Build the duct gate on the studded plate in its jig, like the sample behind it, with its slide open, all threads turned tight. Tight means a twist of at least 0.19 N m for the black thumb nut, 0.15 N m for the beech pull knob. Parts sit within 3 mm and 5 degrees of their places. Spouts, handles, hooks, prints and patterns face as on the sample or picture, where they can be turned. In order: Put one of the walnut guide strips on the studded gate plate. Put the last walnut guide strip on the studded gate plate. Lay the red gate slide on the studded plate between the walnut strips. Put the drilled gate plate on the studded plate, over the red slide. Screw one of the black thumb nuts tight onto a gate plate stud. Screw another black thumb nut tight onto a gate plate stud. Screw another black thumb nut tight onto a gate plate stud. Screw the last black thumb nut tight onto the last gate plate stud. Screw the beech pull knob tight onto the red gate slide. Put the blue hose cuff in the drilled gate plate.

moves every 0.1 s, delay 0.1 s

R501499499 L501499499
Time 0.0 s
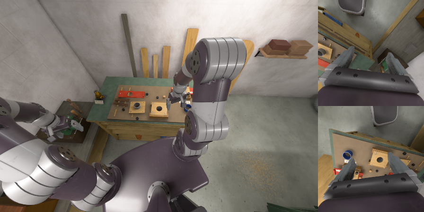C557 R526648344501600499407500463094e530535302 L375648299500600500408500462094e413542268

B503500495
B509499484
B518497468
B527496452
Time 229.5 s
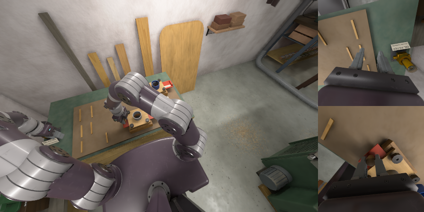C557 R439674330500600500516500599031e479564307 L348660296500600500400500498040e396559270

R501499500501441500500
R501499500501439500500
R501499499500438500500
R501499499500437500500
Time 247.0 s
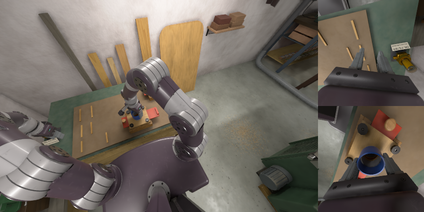C557 R461666339501600500412501547069e493554311 L348660296500600501400500498040e395559271

R502517499
R502517499
R502518499
R502518499
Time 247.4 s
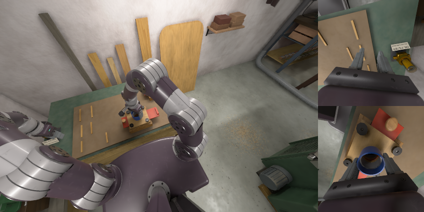C557 R461668339501600500412501547069e492555312 L347659296500600501400500498040e395559271

R502517499
R502517499
R502518499
R502518499
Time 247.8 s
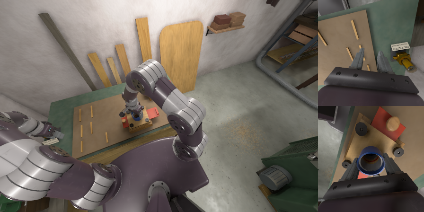C557 R461670339501600500412500547069e491557313 L347659296500600501400500498040e395559271

R501500501500500500500
R501500500
hold
hold
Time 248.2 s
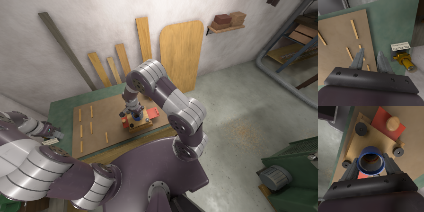C557 R461670338501600500412501547069e492556311 L348660296501600500400501498040e396559270

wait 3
R502499499
hold
R501498499
hold
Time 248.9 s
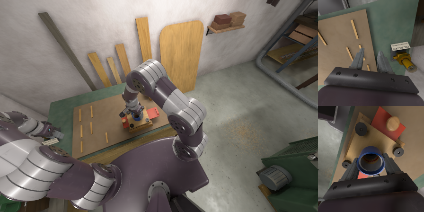C557 R461670338501600500412501547069e492556311 L348659296500600500400500498040e396559270

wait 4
R501498500500500500514
hold
hold
hold
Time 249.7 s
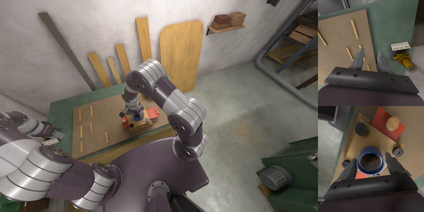C557 R461670338501600500412501547083e492556311 L348659296500600500400500498040e396559270

R502497499
R502490499
R504479500
R508467502500502501500
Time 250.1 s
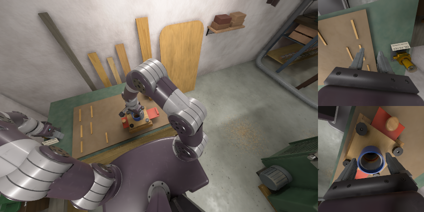C557 R461668338501600500412501547083e493555311 L348660296500600500400500498040e396559270

R516462505500505500500
R526462510499510500500
R535468514499514500500
R541475517500516500500
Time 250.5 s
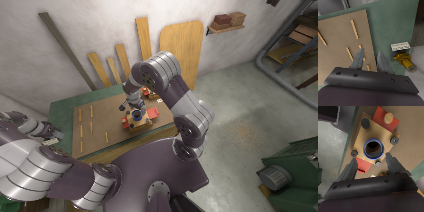C557 R467654340500600500415500553083e502547307 L348660296501600500400501498040e396559270

R545482517500516499500
R544486517500515499500
R538490515500512499500
R528496511
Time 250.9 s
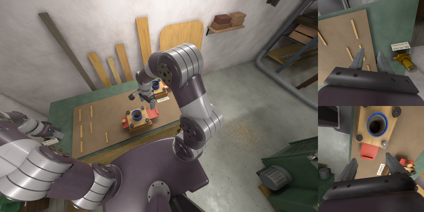C557 R483645347499600499429500571083e513541305 L348659296501600500400501498040e395559270

R517500506500502499500
R508501503
hold
hold
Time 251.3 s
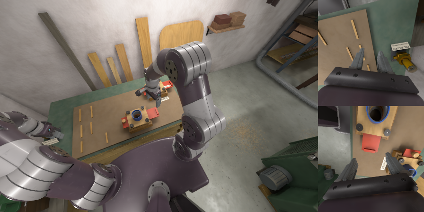C557 R491645350500600499433501574083e516541306 L348660296500600500400500498040e395559270

hold
R502499499
hold
hold
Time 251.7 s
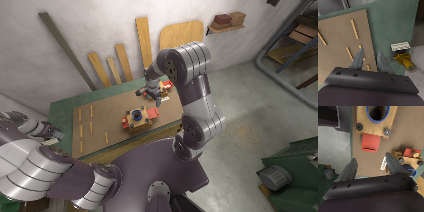C557 R491645350500600499433501574083e516541306 L348660296500600500400500498040e395559270

hold
hold
hold
hold
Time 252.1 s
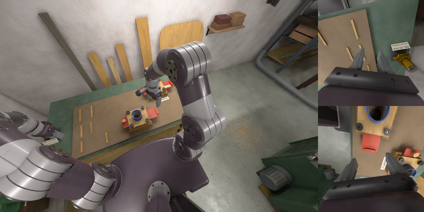C557 R491645350500600499433501574083e516541306 L348660296500600500400500498040e395559270

done
